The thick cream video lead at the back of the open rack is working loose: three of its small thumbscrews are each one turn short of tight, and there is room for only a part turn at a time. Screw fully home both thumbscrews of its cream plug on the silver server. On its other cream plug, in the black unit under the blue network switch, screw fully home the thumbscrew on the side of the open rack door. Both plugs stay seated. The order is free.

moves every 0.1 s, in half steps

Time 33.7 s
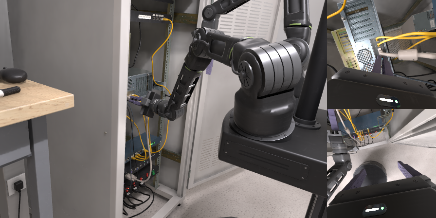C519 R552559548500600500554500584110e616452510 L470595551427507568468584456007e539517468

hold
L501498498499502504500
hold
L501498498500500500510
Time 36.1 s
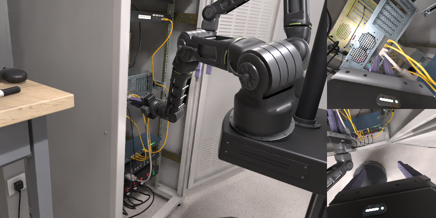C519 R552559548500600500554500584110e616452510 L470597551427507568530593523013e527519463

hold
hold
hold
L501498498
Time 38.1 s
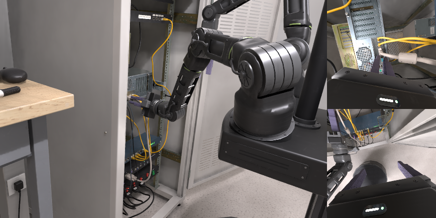C519 R552559548500600500554500584110e616452510 L471596550427507568479592468013e538517468

L513484488511498494500
L510470491524494483500
L510466497530492478500
L513466505535490475500
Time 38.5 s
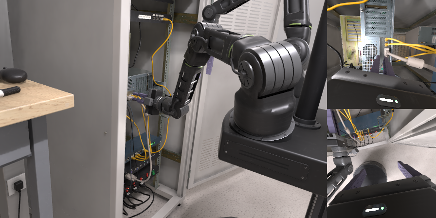C519 R552559548500600500554500584110e616452510 L473590549425505566493599485013e537512467

L518474514538490474500
L521480519539490472500
L517492522539490472500
L514502525541490473500
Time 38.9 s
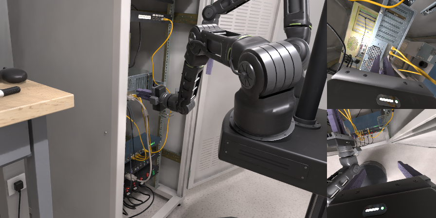C519 R552559548500600500554500584110e616452510 L477587553421503561512599511013e536514467

L513514522539490472500
L508522518539490472500
L501526513535492475500
L494530504530494479500
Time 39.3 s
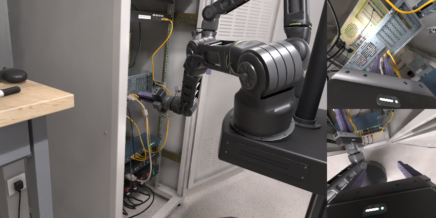C519 R552559548500600500554500584110e616452510 L478593558416503555531585543013e535524467

L492520503518496488500
L491506505
L490500503503500499500
L489500502
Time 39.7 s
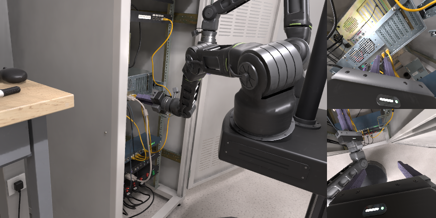C519 R552559548500600500554500584110e616452510 L476595559416504554534581548013e535529467

L489498500
hold
L494494500499500502500
hold
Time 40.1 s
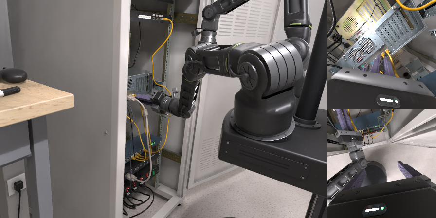C519 R552559548500600500554500584110e616452510 L476596559416504554535581548013e535529466

L494494500499500502487
hold
hold
hold
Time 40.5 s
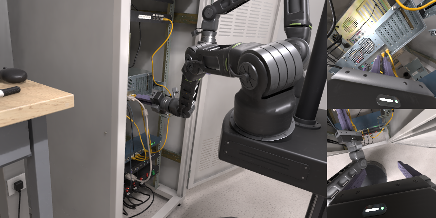C519 R552559548500600500554500584110e616452510 L476595559416504554535581548008e535529466

hold
hold
L496498500499500502500
L495500502471502519500
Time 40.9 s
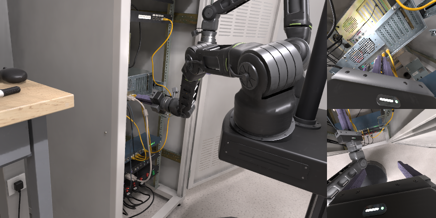C519 R552559548500600500554500584110e616452510 L476595559416504554533583545007e535529466

L497504503436502544500e528506506
L497506503416504555500
L496506500406504560500
L494508500403504561500
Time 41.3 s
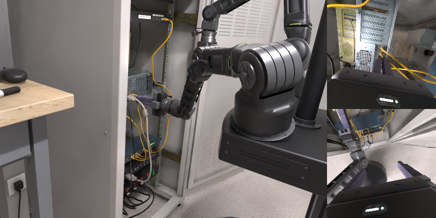C519 R552559548500600500554500584110e616452510 L476597559416503554499600493007e540530468

L494506498404504559500
L494504500435504539500
L494500500474502516500
L496498500492502503500
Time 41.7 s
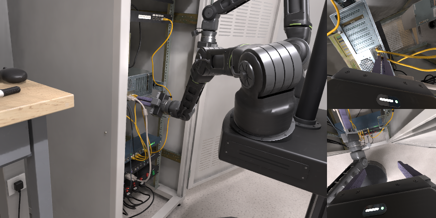C519 R552559548500600500554500584110e616452510 L476598559416503554471582450007e543531469

hold
hold
L496498500497500501510
L496498500497500501506
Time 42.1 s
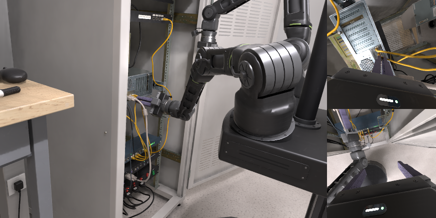C519 R552559548500600500554500584110e616452510 L476598559416503554471581450007e543531469

hold
hold
hold
L499502491503500497500
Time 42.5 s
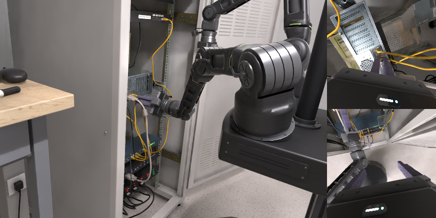C519 R552559548500600500554500584110e616452510 L476598560416503555471582450012e543531469

L509498488512500492500
L511496489535498475500
L507494494564496458500
L501494496578496449500e484498496
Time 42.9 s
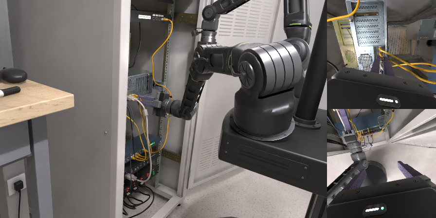C519 R552559548500600500554500584110e616452510 L478597559416503554493598483013e542529469

L499492497583496447500
L496488500586496446500
L491486501582496449500
L489490502557498464500
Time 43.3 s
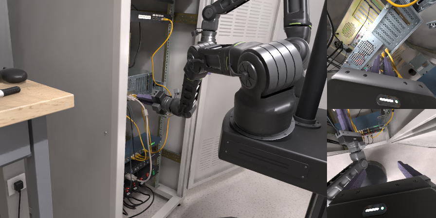C519 R552559548500600500554500584110e616452510 L477595559416504554530586542013e536528467

L489498502528500483500
L491498501
hold
hold
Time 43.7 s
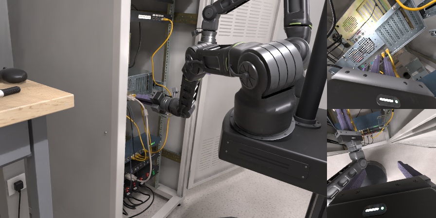C519 R552559548500600500554500584110e616452510 L476596559416504554535581548013e535529466

L494496500499500502487
hold
hold
hold
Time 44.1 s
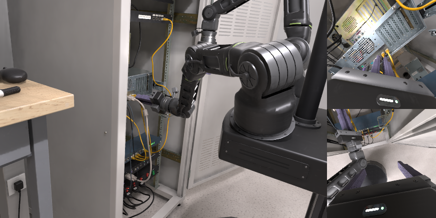C519 R552559548500600500554500584110e616452510 L476595559416504554535581548008e535529466

hold
hold
L496498500499500504500
L497500501470500521500
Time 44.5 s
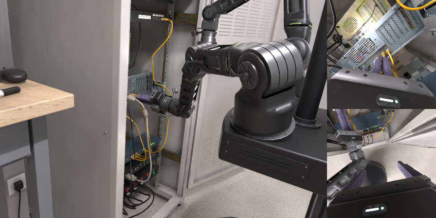C519 R552559548500600500554500584110e616452510 L476595559416504554534581547007e535529466

L497502503436502542500
L497506503414504554500
L497506501406506560500e530506512
L496506500403506561500
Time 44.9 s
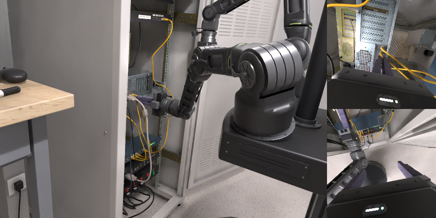C519 R552559548500600500554500584110e616452510 L476597559416503554493598484007e540530468

L494506498406504560500
L494504498435504541500
L496500500472502517500
hold
